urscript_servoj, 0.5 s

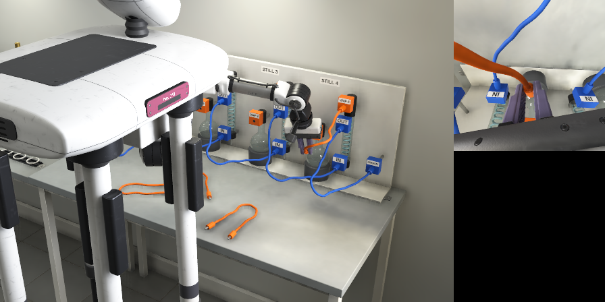R joints -33 98 92 110 -76 -79 -95, 756 -185 175, 37 -3 -93, -23 96 -12, 14. Torso joints 678. Base. Camera -819 -816 999, 77 46 -44, 51 -86 1
servoj([-0.5715, 1.7189, 1.6115, 1.9226, -1.3308, -1.3784, -1.6544])
rq_move(223)
set_torso([0.678])
set_base([0.000, 0.000, 0.0000])

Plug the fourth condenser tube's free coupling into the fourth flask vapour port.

servoj([-0.5860, 1.8008, 1.6828, 2.0597, -1.0426, -1.3361, -1.6313])
rq_move(255)
